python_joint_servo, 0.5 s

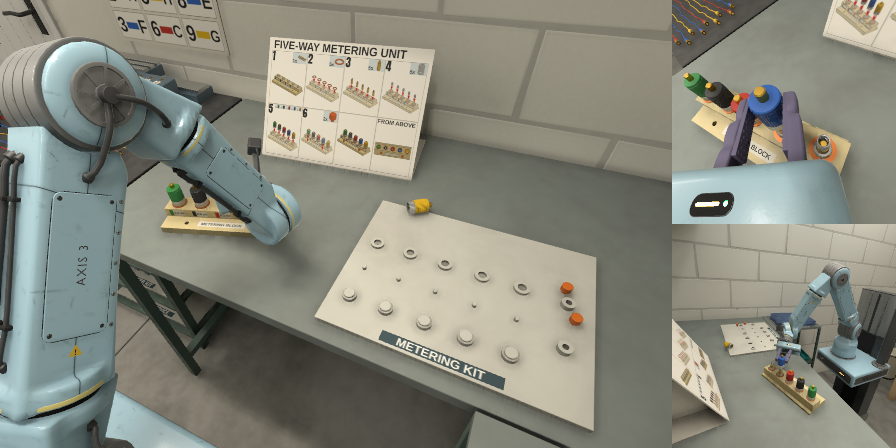R joints -17 37 -22 122 99 84 3, 605 144 115, 62 74 -26, 77 -64 0, 29. Torso joints 445. Base. Camera 118 -313 599, 63 33 -70, 42 -91 -5
arm.servo_j([-0.299, 0.640, -0.381, 2.130, 1.736, 1.469, 0.053])
arm.gripper.move(0.029)
torso.move(0.445)
base.move(0.000, 0.000, 0.000)

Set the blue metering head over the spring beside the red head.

arm.servo_j([-0.297, 0.707, -0.379, 2.134, 1.749, 1.529, -0.019])
arm.gripper.move(0.020)
